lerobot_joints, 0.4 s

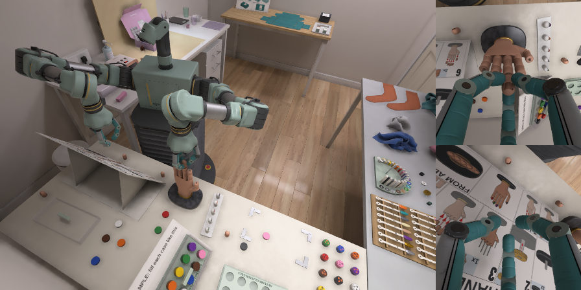R joints 125 29 -100 105 -94 109 138, 423 -107 224, -1 0 -100, 17 99 0, 23, tips 0 -20 146, 17 10 146, -17 10 146. L joints 111 39 -81 96 -128 141 109, 482 213 240, 4 2 -100, -23 97 1, 12, tips 0 13 146, 12 -7 146, -13 -7 146. Torso joints 215. Base. Camera 930 377 844, -68 -8 -73, -17 98 6
{"right_j1.pos": 125.0, "right_j2.pos": 28.9, "right_j3.pos": -99.7, "right_j4.pos": 105.3, "right_j5.pos": -93.8, "right_j6.pos": 109.3, "right_j7.pos": 138.2, "right_grip.pos": 16, "right_thumb_x.pos": 0.0, "right_thumb_y.pos": -19.8, "right_thumb_z.pos": 146.4, "right_index_x.pos": 17.0, "right_index_y.pos": 9.8, "right_index_z.pos": 146.1, "right_middle_x.pos": -16.8, "right_middle_y.pos": 10.1, "right_middle_z.pos": 146.3, "left_j1.pos": 111.1, "left_j2.pos": 38.9, "left_j3.pos": -80.7, "left_j4.pos": 96.0, "left_j5.pos": -128.1, "left_j6.pos": 141.2, "left_j7.pos": 109.3, "left_grip.pos": 8, "left_thumb_x.pos": 0.0, "left_thumb_y.pos": 13.3, "left_thumb_z.pos": 145.7, "left_index_x.pos": 11.7, "left_index_y.pos": -6.5, "left_index_z.pos": 146.0, "left_middle_x.pos": -12.9, "left_middle_y.pos": -7.4, "left_middle_z.pos": 145.8, "t1.pos": 214.6, "forward.pos": 0.0, "left.pos": 0.0, "turn_left.pos": 0.0}

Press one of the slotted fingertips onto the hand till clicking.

{"right_j1.pos": 125.0, "right_j2.pos": 28.9, "right_j3.pos": -99.8, "right_j4.pos": 105.2, "right_j5.pos": -93.8, "right_j6.pos": 109.3, "right_j7.pos": 138.1, "right_grip.pos": 16, "right_thumb_x.pos": 0.0, "right_thumb_y.pos": -20.0, "right_thumb_z.pos": 146.4, "right_index_x.pos": 17.0, "right_index_y.pos": 9.9, "right_index_z.pos": 146.1, "right_middle_x.pos": -16.9, "right_middle_y.pos": 10.2, "right_middle_z.pos": 146.2, "left_j1.pos": 109.6, "left_j2.pos": 39.8, "left_j3.pos": -79.8, "left_j4.pos": 96.5, "left_j5.pos": -127.4, "left_j6.pos": 139.8, "left_j7.pos": 108.3, "left_grip.pos": 0, "left_thumb_x.pos": 0.0, "left_thumb_y.pos": -8.8, "left_thumb_z.pos": 132.6, "left_index_x.pos": -16.3, "left_index_y.pos": 8.5, "left_index_z.pos": 126.0, "left_middle_x.pos": 15.1, "left_middle_y.pos": 9.6, "left_middle_z.pos": 124.7, "t1.pos": 214.4, "forward.pos": 0.0, "left.pos": 0.0, "turn_left.pos": 0.0}
